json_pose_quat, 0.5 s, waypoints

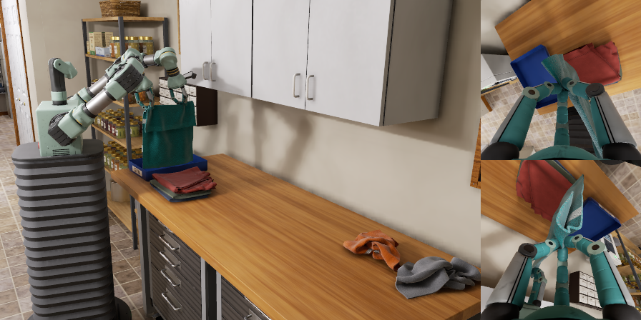R 426 -31 414, 32 12 -94, -34 94 1, 6, tips 0 -9 147, 12 5 146, -7 8 146. L 598 33 415, 32 12 -94, 35 -94 0, 3, tips 0 10 147, -1 -7 144, -10 -2 145. Base. Camera 184 -2185 765, 29 92 -28, 95 -30 1
{"right": {"position": [0.426, -0.031, 0.414], "rotation": [0.169, -0.170, 0.970, 0.033], "gripper": 0.006, "thumb": [0.000, -0.009, 0.147], "index": [0.012, 0.005, 0.146], "middle": [-0.007, 0.008, 0.146]}, "left": {"position": [0.598, 0.033, 0.415], "rotation": [0.031, -0.970, -0.173, -0.168], "gripper": 0.003, "thumb": [0.000, 0.010, 0.147], "index": [-0.001, -0.007, 0.144], "middle": [-0.010, -0.002, 0.145]}, "base": [0.000, 0.000, 0.000]}

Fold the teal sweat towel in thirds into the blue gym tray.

{"right": {"position": [0.425, -0.030, 0.414], "rotation": [0.169, -0.171, 0.970, 0.033], "gripper": 0.017, "thumb": [0.000, 0.014, 0.132], "index": [-0.015, -0.009, 0.127], "middle": [0.016, -0.009, 0.126]}, "left": {"position": [0.599, 0.034, 0.414], "rotation": [0.031, -0.969, -0.175, -0.170], "gripper": 0.017, "thumb": [0.000, -0.013, 0.133], "index": [-0.018, 0.011, 0.126], "middle": [0.014, 0.008, 0.128]}, "base": [-0.015, 0.112, -0.043]}
